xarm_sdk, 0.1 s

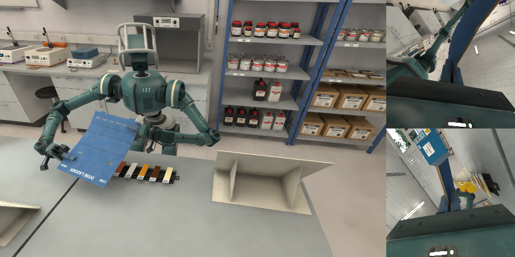R 522 -154 111, 18 98 0, -33 6 -94, 2. L 354 62 220, -18 -98 0, 71 -13 69, 3. Base. Camera 1051 521 751, -81 -16 -57, -21 98 2
right.set_servo_cartesian([521.8, -154.1, 111.4, -90.1, 19.6, -10.5])
right.set_gripper_position(19)
left.set_servo_cartesian([353.9, 62.1, 220.4, 89.8, 46.5, -10.5])
left.set_gripper_position(22)
base.move(0.0, 0.0, 0.0)

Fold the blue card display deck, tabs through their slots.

right.set_servo_cartesian([522.6, -153.5, 110.3, -89.9, 17.5, -10.4])
right.set_gripper_position(1)
left.set_servo_cartesian([360.2, 60.9, 221.4, 90.4, 56.4, -10.0])
left.set_gripper_position(0)
base.move(-0.1, 0.0, 0.0)
